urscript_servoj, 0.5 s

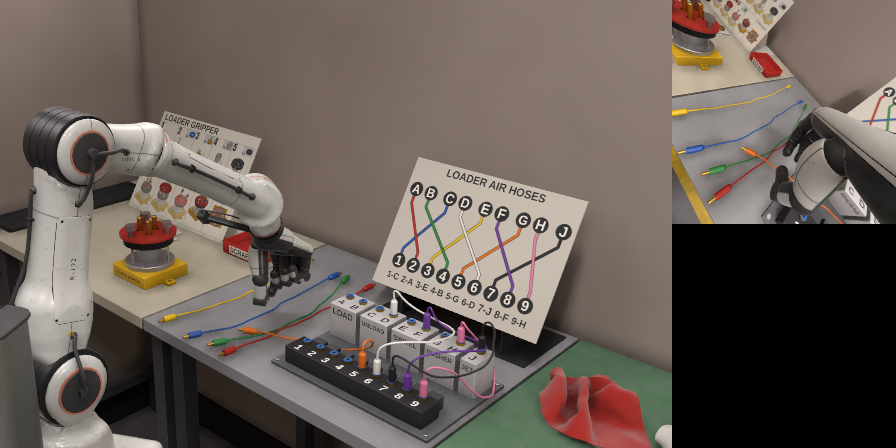R joints 27 3 118 18 34 -49, 566 -175 101, -5 3 -100, 99 -9 -5, 8, tips 24 46 155, 25 88 156, 9 61 105, -14 57 93, -30 55 84. Torso joints 467. Base. Camera -938 -658 890, 91 21 -36, 23 -97 2
servoj([0.4628, 0.0548, 2.0609, 0.3077, 0.6017, -0.8615])
rq_move(241)
set_thumb([0.024, 0.046, 0.155])
set_index([0.025, 0.088, 0.156])
set_middle([0.009, 0.061, 0.105])
set_ring([-0.014, 0.057, 0.093])
set_little([-0.030, 0.055, 0.084])
set_torso([0.467])
set_base([0.000, 0.000, 0.0000])

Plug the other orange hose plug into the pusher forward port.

servoj([0.5275, 0.2681, 2.0302, 0.8600, 0.7742, -1.3901])
set_index([0.025, 0.088, 0.157])
set_middle([0.009, 0.062, 0.105])
set_ring([-0.014, 0.058, 0.093])
set_little([-0.030, 0.056, 0.084])
set_base([0.000, 0.000, 0.0001])
